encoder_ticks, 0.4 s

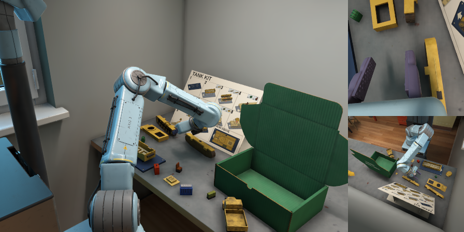R joints 129 -52 120 102 65 103 21, 579 269 89, 9 76 -64, 99 -12 -1, 48. Torso joints 429. Camera -233 -529 663, 62 67 -41, 73 -68 1
3513,1461,3414,3206,2792,3222,2288,48,429

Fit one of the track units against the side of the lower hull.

3582,1405,3423,3122,2805,3243,2301,48,429
